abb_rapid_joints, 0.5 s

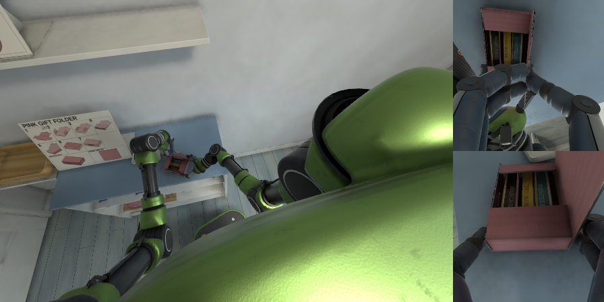R joints -5 1 73 66 -82 6, 511 0 21, 56 64 -53, 76 -65 3, 86, tips 0 -52 145, 12 52 146, -12 52 147. L joints -18 11 99 19 -68 155, 570 19 155, 8 -7 -99, 73 -67 11, 0, tips 0 6 141, 12 -8 144, -12 -8 144. Torso joints 706. Base. Camera 88 -33 893, 40 -23 -89, -51 -86 0
T_ROB_R: MoveAbsJ [-5.3,0.5,73.2,66.3,-81.8,6.0], vmax, fine, tool0;
T_ROB_R: g_MoveTo 86.3;
T_ROB_R: Set_thumb [0.0,-51.6,145.3];
T_ROB_R: Set_index [11.5,51.8,146.5];
T_ROB_R: Set_middle [-11.5,51.8,146.6];
T_ROB_L: MoveAbsJ [-18.2,10.8,99.5,18.9,-67.9,155.2], vmax, fine, tool0;
T_ROB_L: g_MoveTo 0.0;
T_ROB_L: Set_thumb [0.0,5.9,141.4];
T_ROB_L: Set_index [11.5,-7.9,144.3];
T_ROB_L: Set_middle [-11.5,-7.9,144.0];
Set_torso [706.5];
Set_base [0.0,0.0,0.0];

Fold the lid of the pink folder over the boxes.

T_ROB_R: MoveAbsJ [-5.3,0.6,72.9,66.3,-81.6,5.9], vmax, fine, tool0;
T_ROB_R: g_MoveTo 71.3;
T_ROB_R: Set_thumb [0.0,-32.3,145.2];
T_ROB_R: Set_index [11.5,38.4,146.5];
T_ROB_R: Set_middle [-11.5,32.4,146.2];
T_ROB_L: MoveAbsJ [-18.2,10.8,99.5,18.9,-68.0,155.2], vmax, fine, tool0;
T_ROB_L: Set_thumb [0.0,-14.3,129.4];
T_ROB_L: Set_index [11.5,11.2,135.3];
T_ROB_L: Set_middle [-11.5,9.1,135.9];
